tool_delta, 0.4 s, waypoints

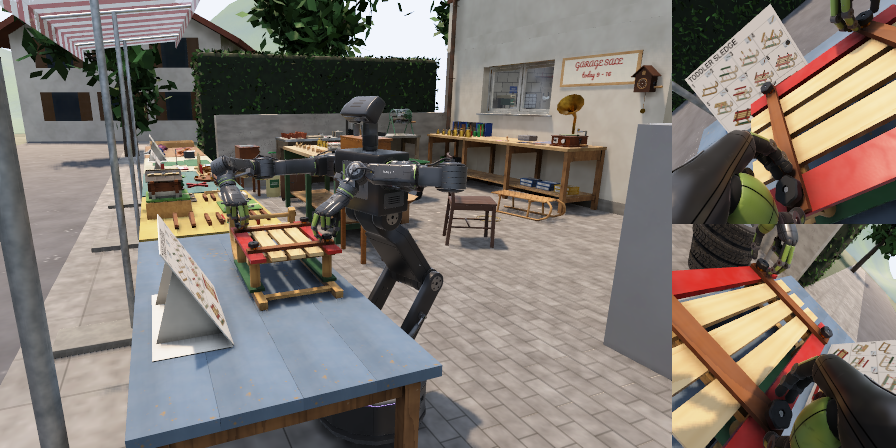R -345 414 1595, -1 100 -1, 56 0 -83, 39, tips 15 20 124, 24 74 126, 6 74 125, -10 41 66, -22 39 60. L -32 413 1449, -1 100 2, 88 0 47, 39, tips 15 -19 124, 23 -74 125, 6 -74 126, -10 -41 66, -21 -39 60. Base. Camera 592, 0 25 97, 100 0 0

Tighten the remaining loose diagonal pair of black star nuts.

R499500500500500473500t500499500i500500500m500500500r500500500l500500500 L500498500500499407501t500501500i500500500m500500500r500500500l500500500 B500500500
